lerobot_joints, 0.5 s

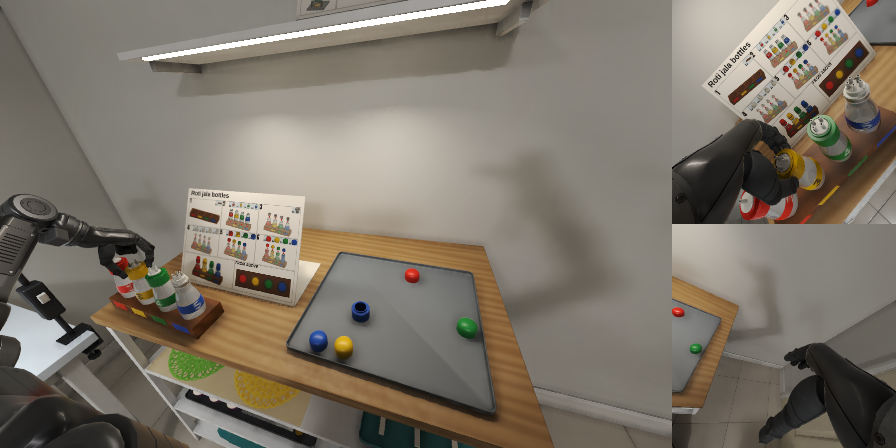R joints 123 35 -60 97 83 -115 58, 446 -158 408, 0 0 -100, 100 0 0, 96, tips 15 -12 123, 21 106 124, 4 106 125, -13 107 122, -28 104 102. L joints 106 112 -75 51 103 -86 -56, 155 799 144, 0 0 -100, -100 -8 0, 37, tips 15 -20 124, 23 -72 125, 6 -72 124, -10 -43 56, -22 -42 51. Torso joints 219. Base. Camera 121 59 512, 65 58 -48, 63 -77 -7
{"right_j1.pos": 122.7, "right_j2.pos": 35.0, "right_j3.pos": -59.6, "right_j4.pos": 97.0, "right_j5.pos": 83.3, "right_j6.pos": -114.8, "right_j7.pos": 58.2, "right_grip.pos": 100, "right_thumb_x.pos": 15.0, "right_thumb_y.pos": -12.1, "right_thumb_z.pos": 123.1, "right_index_x.pos": 21.1, "right_index_y.pos": 105.7, "right_index_z.pos": 124.2, "right_middle_x.pos": 4.0, "right_middle_y.pos": 106.3, "right_middle_z.pos": 125.3, "right_ring_x.pos": -12.5, "right_ring_y.pos": 106.7, "right_ring_z.pos": 121.6, "right_little_x.pos": -28.1, "right_little_y.pos": 104.4, "right_little_z.pos": 102.2, "left_j1.pos": 106.3, "left_j2.pos": 112.0, "left_j3.pos": -75.0, "left_j4.pos": 51.2, "left_j5.pos": 102.9, "left_j6.pos": -85.6, "left_j7.pos": -55.8, "left_grip.pos": 39, "left_thumb_x.pos": 14.7, "left_thumb_y.pos": -19.8, "left_thumb_z.pos": 123.9, "left_index_x.pos": 23.2, "left_index_y.pos": -71.7, "left_index_z.pos": 125.2, "left_middle_x.pos": 5.9, "left_middle_y.pos": -72.0, "left_middle_z.pos": 124.4, "left_ring_x.pos": -10.3, "left_ring_y.pos": -42.7, "left_ring_z.pos": 56.1, "left_little_x.pos": -22.0, "left_little_y.pos": -42.2, "left_little_z.pos": 50.6, "t1.pos": 218.8, "forward.pos": 0.0, "left.pos": 0.0, "turn_left.pos": 0.0}

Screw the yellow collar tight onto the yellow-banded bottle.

{"right_j1.pos": 122.7, "right_j2.pos": 35.2, "right_j3.pos": -59.5, "right_j4.pos": 97.0, "right_j5.pos": 83.4, "right_j6.pos": -114.8, "right_j7.pos": 58.1, "right_grip.pos": 100, "right_thumb_x.pos": 14.9, "right_thumb_y.pos": -12.0, "right_thumb_z.pos": 123.1, "right_index_x.pos": 21.1, "right_index_y.pos": 105.6, "right_index_z.pos": 124.3, "right_middle_x.pos": 3.9, "right_middle_y.pos": 106.3, "right_middle_z.pos": 125.3, "right_ring_x.pos": -12.6, "right_ring_y.pos": 106.7, "right_ring_z.pos": 121.6, "right_little_x.pos": -28.2, "right_little_y.pos": 104.3, "right_little_z.pos": 102.2, "left_j1.pos": 104.8, "left_j2.pos": 117.5, "left_j3.pos": -75.9, "left_j4.pos": 63.1, "left_j5.pos": 98.3, "left_j6.pos": -77.0, "left_j7.pos": -36.0, "left_grip.pos": 23, "left_thumb_x.pos": 18.2, "left_thumb_y.pos": -52.9, "left_thumb_z.pos": 113.2, "left_index_x.pos": 21.2, "left_index_y.pos": -54.8, "left_index_z.pos": 120.3, "left_middle_x.pos": 5.8, "left_middle_y.pos": -56.4, "left_middle_z.pos": 119.1, "left_ring_x.pos": -10.4, "left_ring_y.pos": -43.0, "left_ring_z.pos": 56.0, "left_little_x.pos": -21.5, "left_little_y.pos": -41.7, "left_little_z.pos": 50.9, "t1.pos": 218.7, "forward.pos": 0.1, "left.pos": 0.0, "turn_left.pos": 0.0}
